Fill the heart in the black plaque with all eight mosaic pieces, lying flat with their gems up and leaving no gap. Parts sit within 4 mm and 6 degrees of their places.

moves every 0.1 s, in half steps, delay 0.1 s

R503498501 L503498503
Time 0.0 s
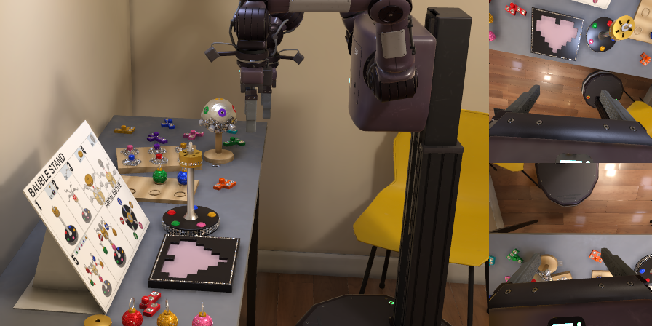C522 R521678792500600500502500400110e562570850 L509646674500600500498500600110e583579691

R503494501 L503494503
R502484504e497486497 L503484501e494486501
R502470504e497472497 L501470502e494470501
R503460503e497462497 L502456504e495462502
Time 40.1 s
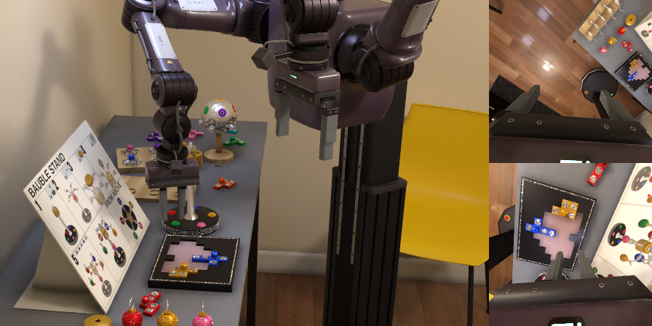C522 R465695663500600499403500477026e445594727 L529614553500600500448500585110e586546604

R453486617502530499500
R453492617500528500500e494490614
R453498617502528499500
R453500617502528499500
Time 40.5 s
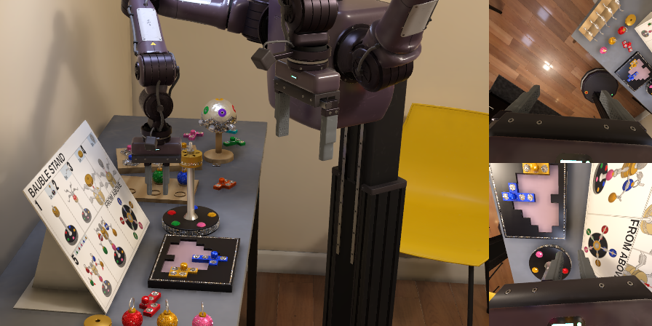C522 R454694688500600500400500500026e443592754 L530614553500600500448500585110e586546604

R454504619500528500500
R456504618500528500500
R460504618502528499500
R463506619503528501500
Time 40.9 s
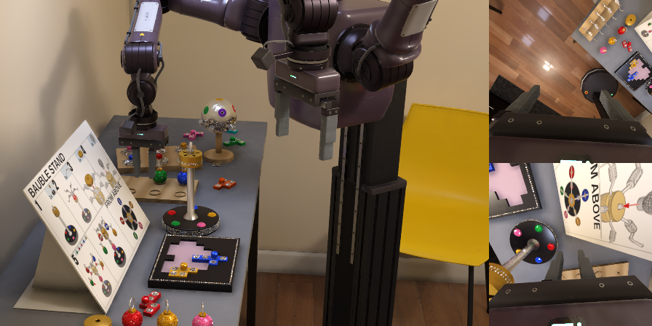C522 R444694714501600500402501522026e451596782 L529614553500600500448500585110e585546604

R467506622501528502500
R470506620500528500500
R475508621500528500500
R477508622503528501500
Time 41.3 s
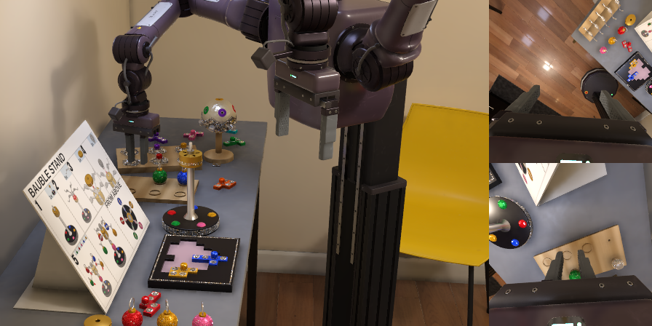C522 R436697745501600499411501545026e468603804 L529614553500600500448500585110e585546604

R482506622503528501500
R484508623500528500500e574520548
R489508623500528500500e569506537
R492508626503530501500e560498528
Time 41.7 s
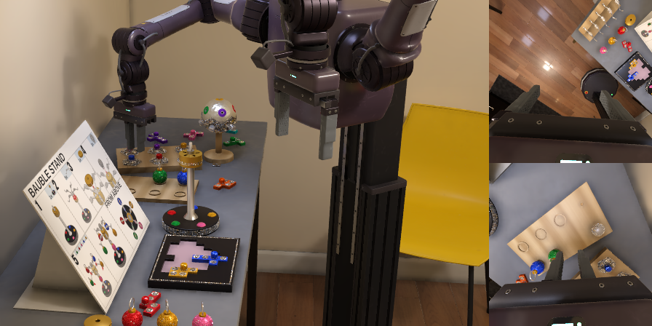C522 R433698772501600499423501563026e486608815 L529614553500600500448500585110e585546604

R495508622503528501500e549486522
R500508623500528500500e547486517
R504510623500528500500e541498513
R506510622501528502500e537502510
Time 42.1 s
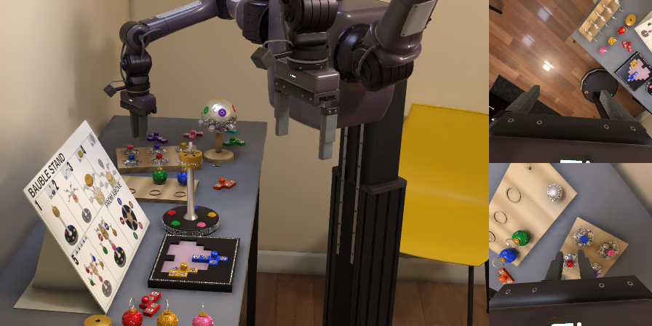C522 R433701800501600499439501579026e498606819 L529614553500600500448500585110e585547604

R509510623503528501500
R512512621502528499500e512484501
R512514621500528500500
R510516620501528502500
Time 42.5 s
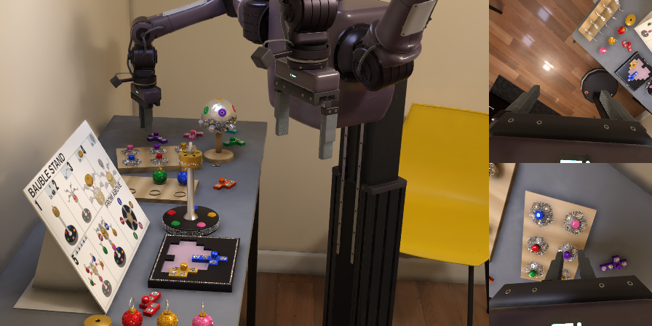C522 R434704824501600499455501589026e501604820 L529614553500600500448500585110e585547604

R511522620503528501500
R512528617502524499500
R509536605500516500500
R508540586501506502500
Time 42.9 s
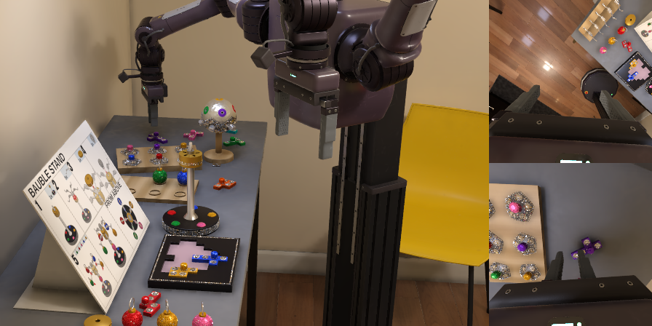C522 R436711850501600499472501596026e493605818 L529614553500600500448500585110e585547604

R505536555
R503528523503500501500
R504516505
hold
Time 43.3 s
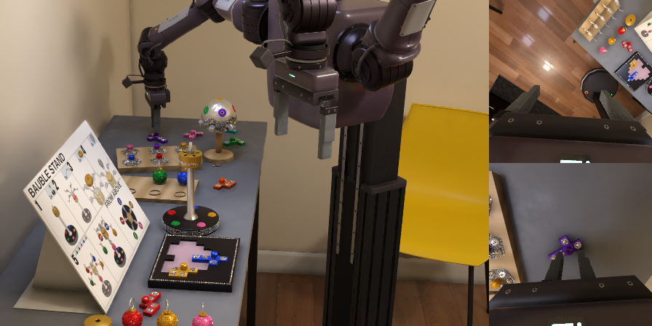C522 R437717858501600500472500596026e486607815 L529614553500600500448500585110e585547604

hold
hold
hold
hold
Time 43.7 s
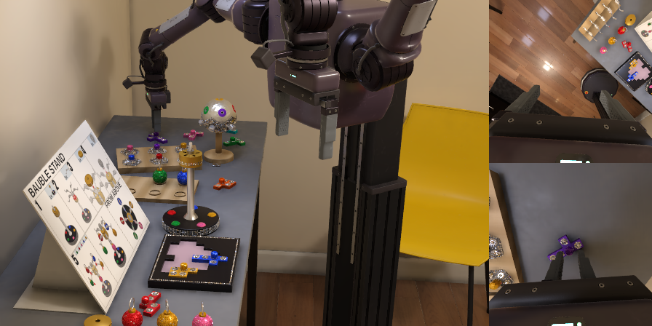C522 R437717858501600500472500596026e486607815 L529614553500600500448500585110e585547604

hold
R502496495
hold
hold
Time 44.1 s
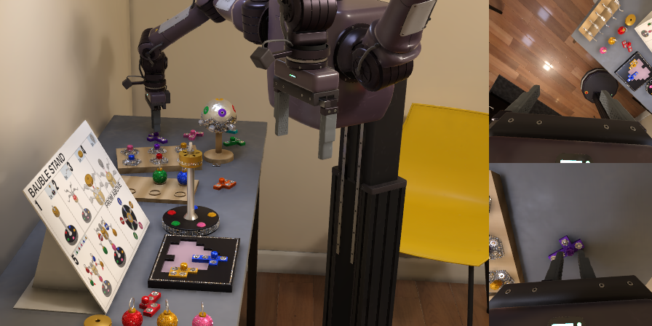C522 R437717857500600500472500596026e486607816 L529614553500600500448500585110e585547604

R504498500
hold
R502502499
R501512497
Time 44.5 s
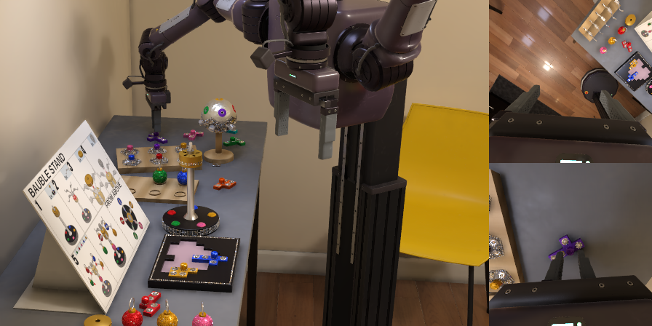C522 R437718857500600500472500596026e486607815 L529614553500600500448500585110e585547604

R501518497
R502518499
R502512499
hold
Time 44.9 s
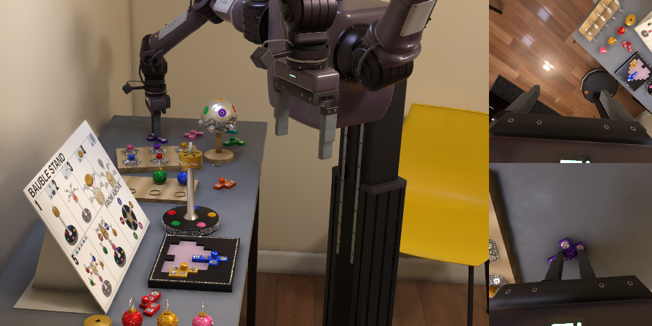C522 R437722857501600500472500596026e484608814 L529614553500600500448500585110e585547604

hold
R502498499500500500474
hold
hold
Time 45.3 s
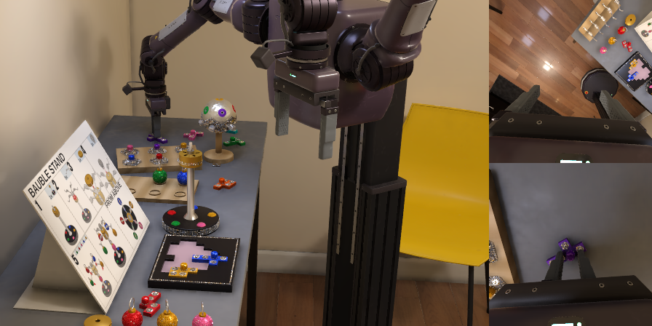C522 R437722857501600500472500596026e483608814 L529614553500600500448500585110e585547604

hold
hold
hold
hold
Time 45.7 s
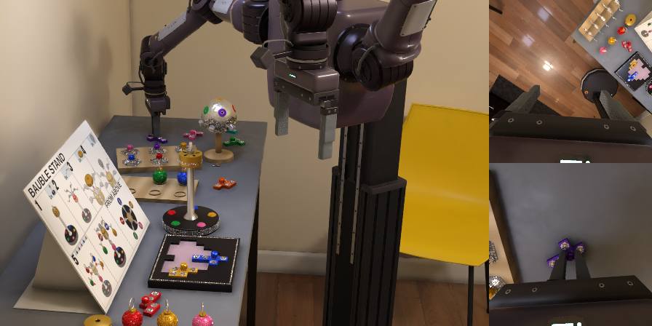C522 R437722857501600500472500596015e483608814 L529614553500600500448500585110e585547604

hold
R504474498e510486507
R500446491501498502500e529472516
R495426465500484500500e543470518
R486418430498468501500e551474517
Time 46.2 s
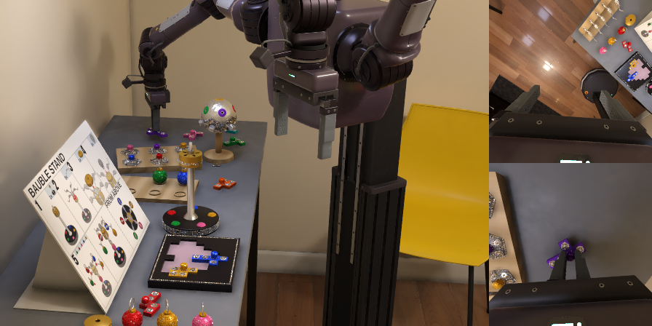C522 R436712854500600500467500594015e490603817 L529614553500600500448500585110e585547604

R478432400500460500500
R473456385499458498500
R470476378499456498500
R468484374497456499500
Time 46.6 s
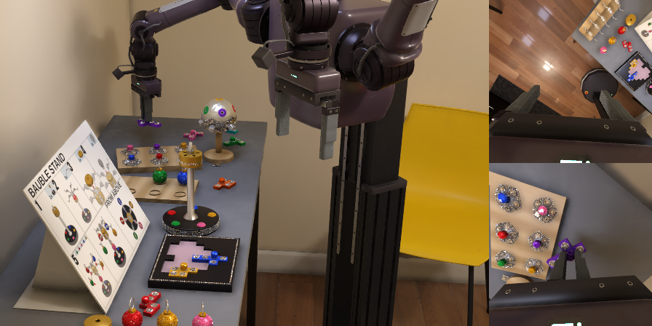C522 R430701830500600501439499579015e496599819 L529614553500600500448500585110e585546604

R470488373498456501500
R475492375500456500500
R479494374500456500500
R481494373500456500500
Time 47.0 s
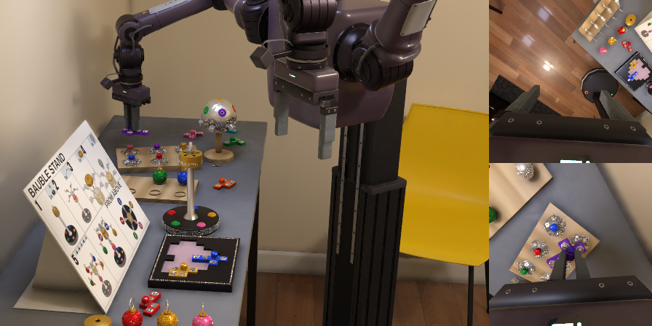C522 R424699802500600501416500554015e489600817 L529614553500600500448500585110e585546604

R487494372500458500500
R496494373497458499500
R503492374497456499500
R512490374500456500500
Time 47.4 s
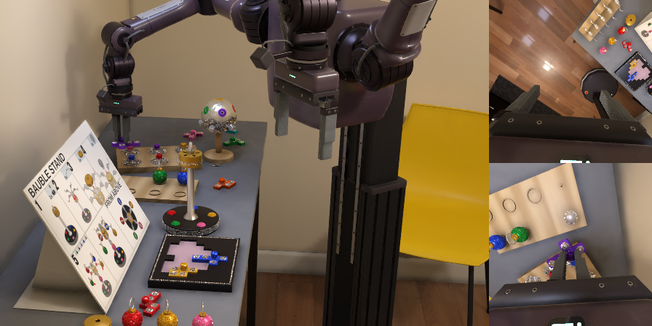C522 R422698770500600500402500518015e479603812 L529614553500600500448500585110e585546604

R521488375500456500500
R526488377500458500500
R533488378500458500500e440516454
R541486379498456501500e439508446
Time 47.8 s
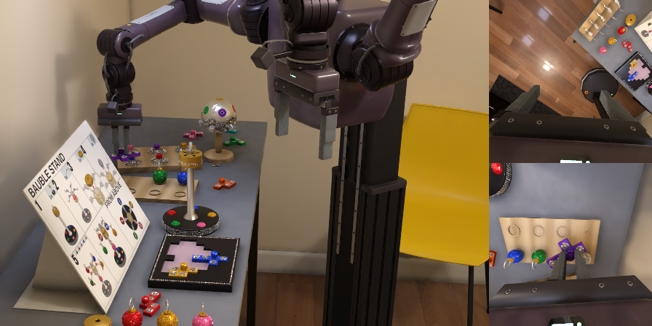C522 R428696745500600501401500489015e467607803 L529614553500600500448500585110e585546604

R547484383498456501500e439508437
R554486384500458500500e439506431
R561486386499458498500e438492418
R564484388499456498500e439472407
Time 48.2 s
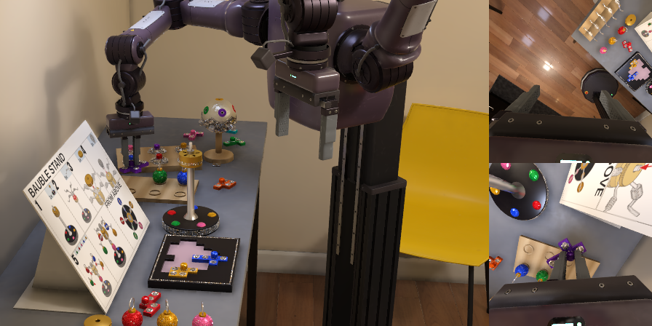C522 R439693719500600501410500456015e454607788 L529614553500600500448500585110e585547604

R566484392500456500500e445454395 Le498496495
R569486393498456501500e454442382
R569490395498458501500e467444370
R570494397500458500500e477464368
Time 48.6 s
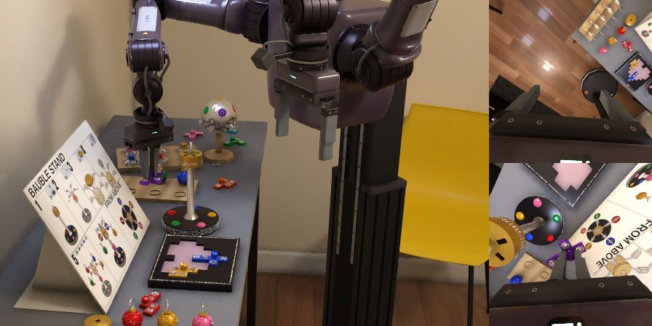C522 R454690695499600501430500429015e444596763 L530614553500600500448500585110e585547604

R569504395499458498500e488490370
R568514396499464498500
R567528398497478499500
R564546406498490501500
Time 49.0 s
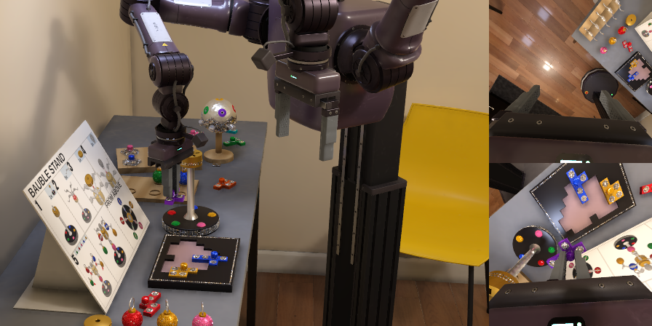C522 R469694671500600501450500413015e443596734 L530614552500600500448500585110e585547604

R549568428
R531578456
R515566480
R503542497e505536491
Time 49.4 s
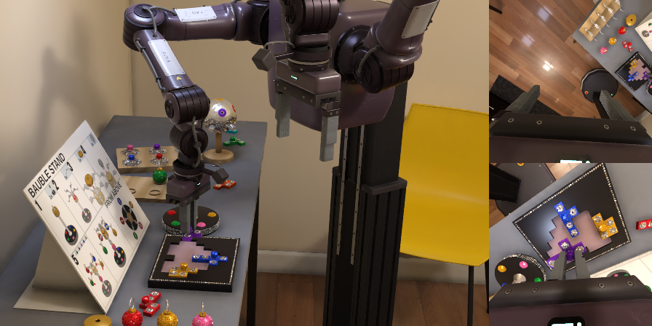C522 R477710659499600501452500412015e448606718 L530614552500600500448500585110e585547604

R500520504
R500506504
hold
hold
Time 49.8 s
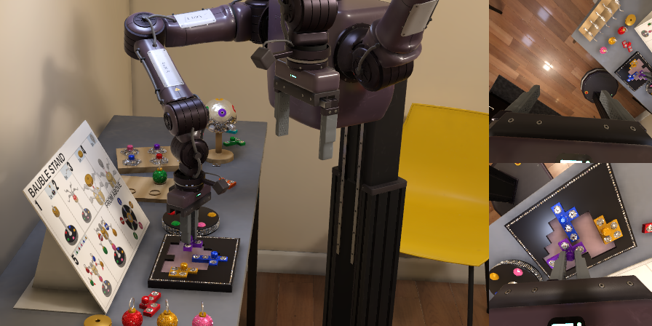C522 R477712659499600500452500412015e448609718 L530614553500600500448500585110e586546604

hold
hold
R498498505
R499498507
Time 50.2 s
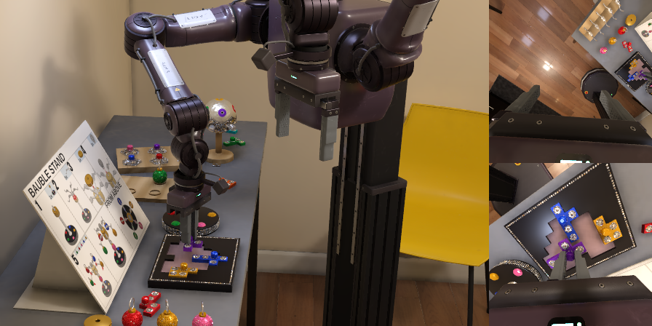C522 R476712659499600500452500413015e448609718 L530614553500600500448500585110e586546604

hold
hold
hold
R501502502
R499506503499498498500
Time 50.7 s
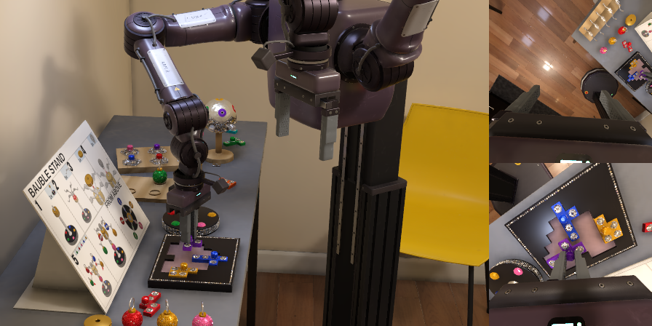C522 R476712660499600500452500413015e448609718 L530614552500600500448500585110e586546604

R500508504
R500510504
R500510504
R501510502
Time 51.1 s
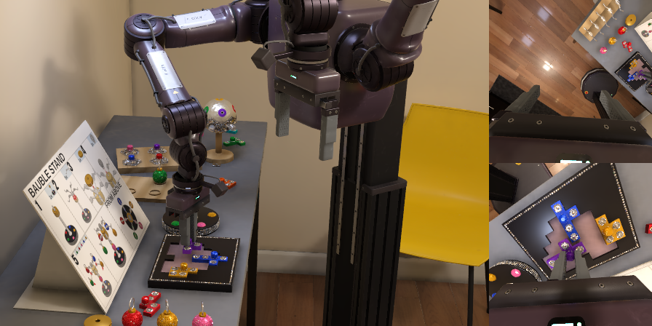C522 R476714660500600500452500412015e448610719 L530614553500600500448500585110e586546604

R501510502
R502510504
R502510504
R501508502
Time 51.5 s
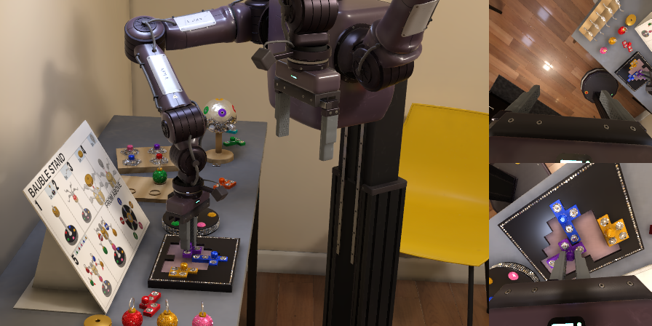C522 R476717660500600500452500412015e448612718 L530614553500600500448500585110e586546604

R501506502
R503506501
R503506501
R501504502
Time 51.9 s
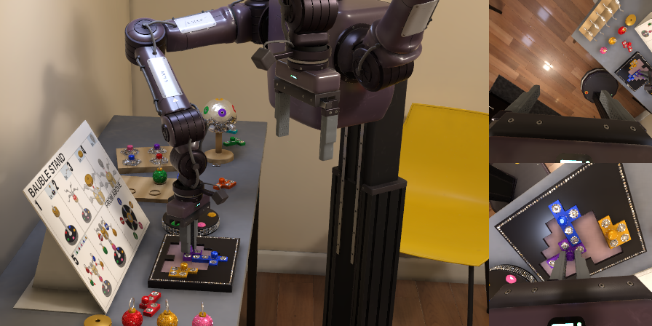C522 R476719660500600500452500412015e448613718 L530614553500600500448500585110e586546604

hold
R500502504
hold
hold
R501498502
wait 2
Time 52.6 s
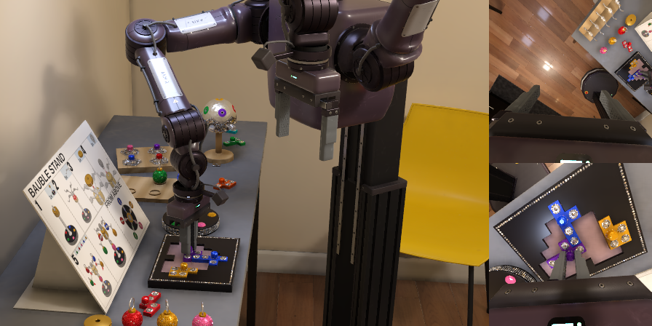C522 R476719659500600500452500412015e448613718 L530614553500600500448500585110e586546604

hold
R502500504500500500512
hold
hold
hold
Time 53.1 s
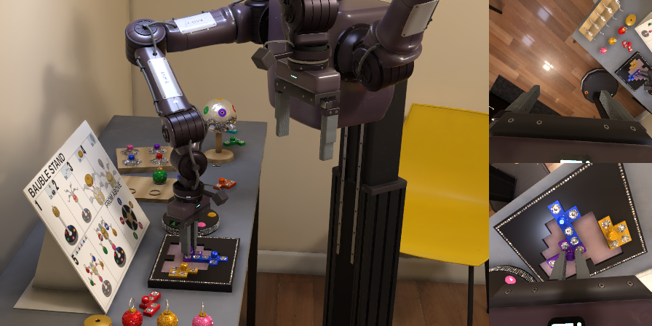C522 R476719660500600500452500412027e448613717 L530614553500600500448500585110e586546604

hold
hold
R499476503500506500500
R500450504500516500500
R498426510500540500500
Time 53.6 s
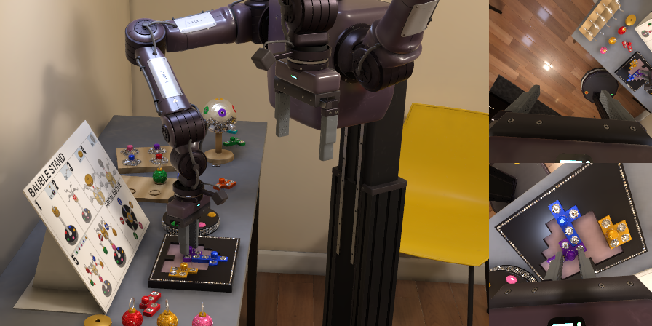C522 R476715660500600500449500414027e447611719 L530614552500600500448500585110e586546604

R495410518500566500500
R486408528500578500500e489434533 Le493500499
R481412541500580500500e494402536
R476418554500580500500e496410554
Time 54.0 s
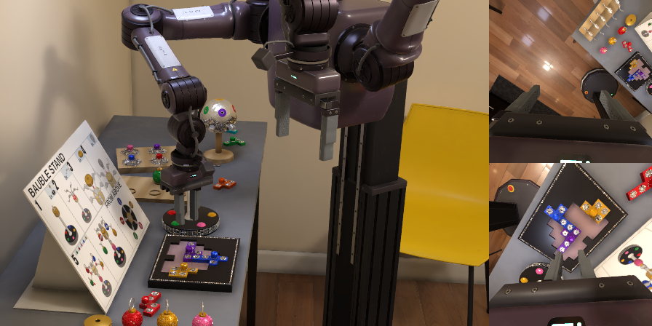C522 R473694665500600500410500456027e445596727 L529614553500600500448500585110e586546604

R473426567500578500500e498428571
R466434576500576500500e500444585
R461442585502574499500e505452596
R458448593502572499500e512466606
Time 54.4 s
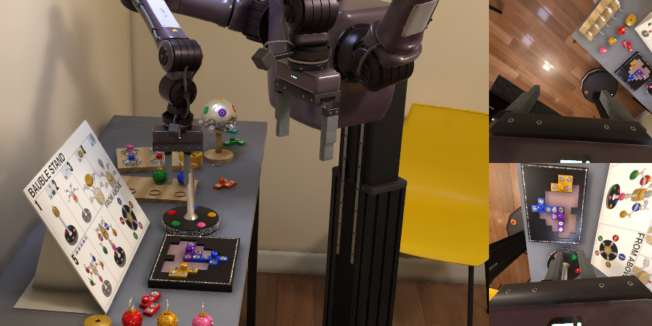C522 R467680679500600500400500507027e445582747 L530614553500600500448500585110e586546604

R457454596500568500500e523470610
R458464593500560500500e527484606
R463472584502552499500e524504594
R473482562502536499500e519508564
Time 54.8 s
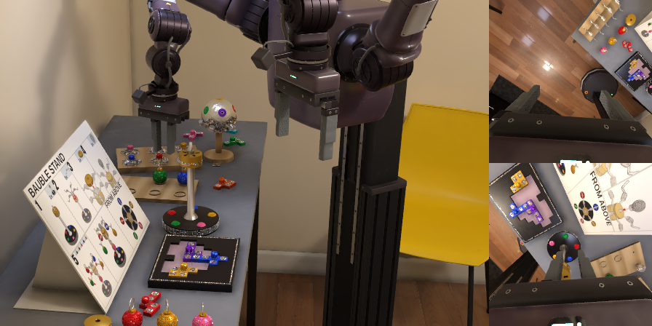C522 R457670701500600500418500558027e450579772 L530614553500600500448500585110e585546604

R482490539500522500500e513508540
R491496519
R498498505503502501500
hold
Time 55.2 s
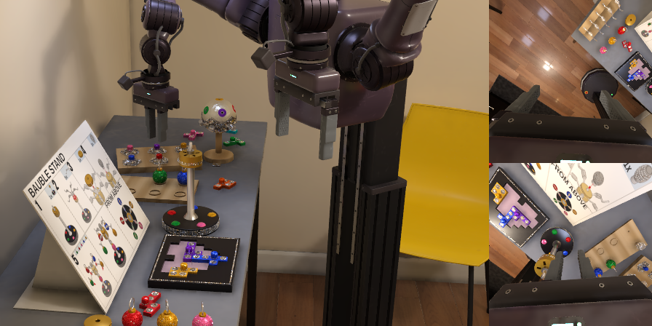C522 R454669707500600499424500565027e452580778 L529614553500600500448500585110e585546604

hold
hold
hold
R503500503
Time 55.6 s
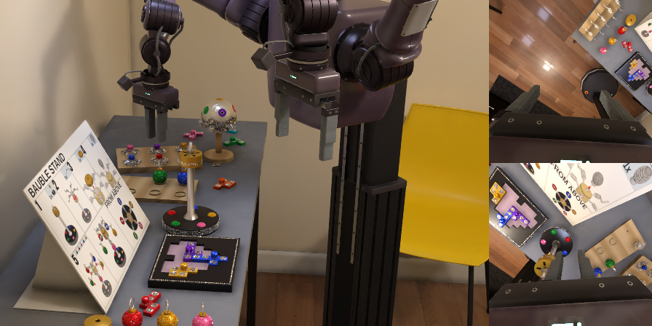C522 R454669706500600500424500565027e452580777 L530614553500600500448500585110e585546604

R503500503
hold
hold
B500501496
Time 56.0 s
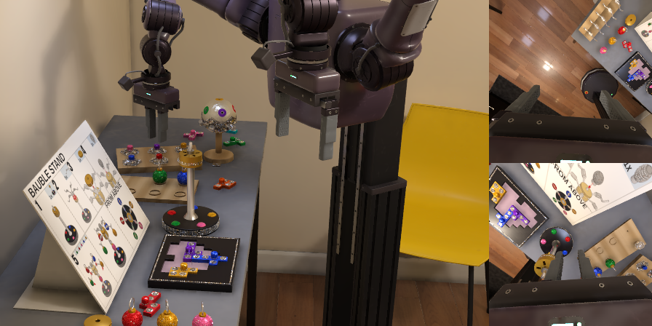C522 R454669706500600500424500565027e452580777 L530614553500600500448500585110e585546604

B499503484
B498506467
B498508452
B497510441
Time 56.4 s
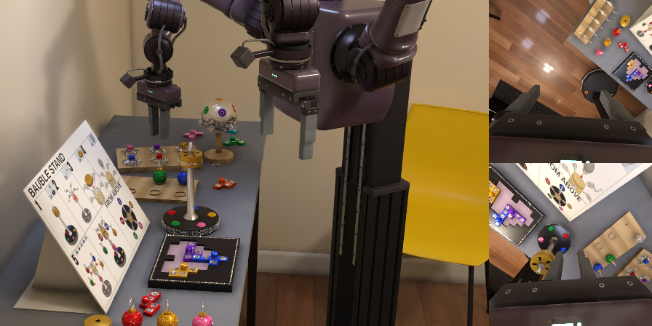C522 R457669717500600501432500574027e461580785 L514614555500600500458500591110e577546600

B497511436
B497511437
B498510443
B498508453
